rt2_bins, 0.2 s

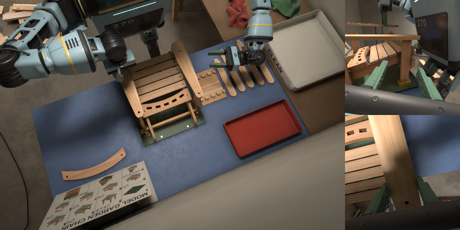R 326 -126 261, 0 0 -100, 0 -100 0, 55. L 352 276 173, -35 -94 -2, -92 34 -19, 60. Base. Camera 782 -125 1112, -25 13 -96, 38 93 3

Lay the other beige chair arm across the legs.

0 129 128 124 128 128 128 150 128 128 128 128 128 128 116 128 128 128
